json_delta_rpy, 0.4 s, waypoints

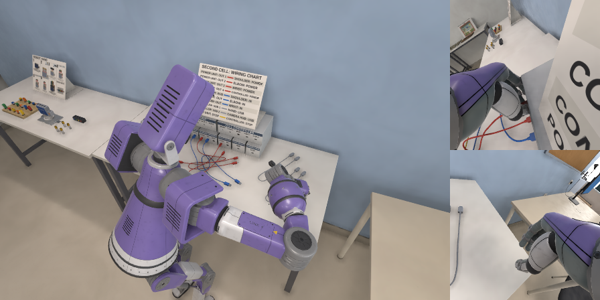R 467 -305 193, 8 6 -100, 78 -62 3, 25, tips 15 26 125, 24 67 125, 7 67 125, -10 40 66. L 509 559 126, 8 6 -99, 41 -91 -2, 7, tips 13 -37 123, 27 -57 126, 5 -59 125, -10 -43 56. Base. Camera -190 -594 1113, 48 54 -69, 72 -69 -3

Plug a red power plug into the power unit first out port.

{"right": {"position": {"x": 2.1, "y": -0.3, "z": -1.3}, "rotation": {"roll": 0.0, "pitch": 0.1, "yaw": 0.0}, "grip": 0.27, "thumb": {"thumb_x": -0.1, "thumb_y": 0.1, "thumb_z": 0.0}, "index": {"index_x": 0.0, "index_y": -0.1, "index_z": 0.0}, "middle": {"middle_x": -0.1, "middle_y": -0.7, "middle_z": -0.1}, "ring": {"ring_x": 0.0, "ring_y": 0.0, "ring_z": 0.1}}, "left": {"position": {"x": 11.0, "y": -1.7, "z": 3.0}, "rotation": {"roll": -0.3, "pitch": -0.7, "yaw": -1.3}, "grip": 0.00, "thumb": {"thumb_x": 6.9, "thumb_y": -29.6, "thumb_z": -14.4}, "index": {"index_x": -6.2, "index_y": 18.3, "index_z": -8.0}, "middle": {"middle_x": -0.1, "middle_y": 14.6, "middle_z": -7.0}, "ring": {"ring_x": 0.0, "ring_y": 0.4, "ring_z": 0.3}}, "base": {"forward": 0.1, "left": 0.0, "turn_left": 0.0}}
